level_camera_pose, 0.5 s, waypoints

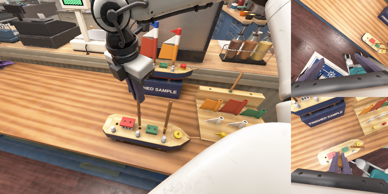R -22 286 295, 14 98 15, 74 0 -68, 11. L -422 30 81, 0 100 0, 84 0 53, 128. Base. Head -32 44. Camera 546, 0 69 72, 100 0 0
R494571324514598515574500432011 L394507270500600500584500553128 B500500500 E500500

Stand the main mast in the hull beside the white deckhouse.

R494574324514598516574500432000 E501500
